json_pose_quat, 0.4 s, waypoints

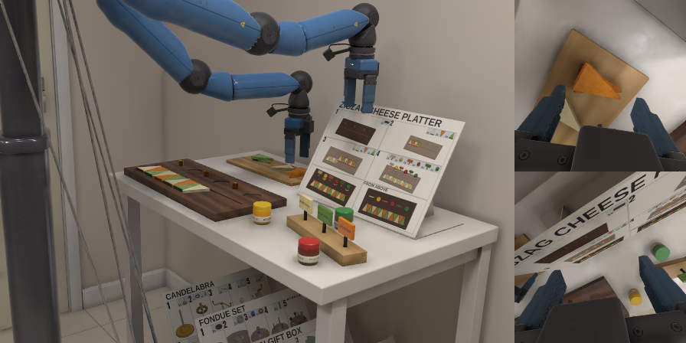R 716 -44 272, 0 0 -100, 0 -100 0, 94. L 652 212 76, 0 0 -100, -75 -66 0, 85. Base. Camera -23 -1486 520, 30 92 -26, 95 -30 2
{"right": {"position": [0.716, -0.044, 0.272], "rotation": [0.000, -1.000, 0.000, 0.000], "gripper": 0.094}, "left": {"position": [0.652, 0.212, 0.076], "rotation": [0.002, 0.912, -0.411, 0.002], "gripper": 0.085}, "base": [0.000, 0.000, 0.000]}

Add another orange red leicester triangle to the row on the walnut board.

{"left": {"position": [0.653, 0.212, 0.036], "rotation": [-0.001, 0.826, -0.563, 0.000]}}
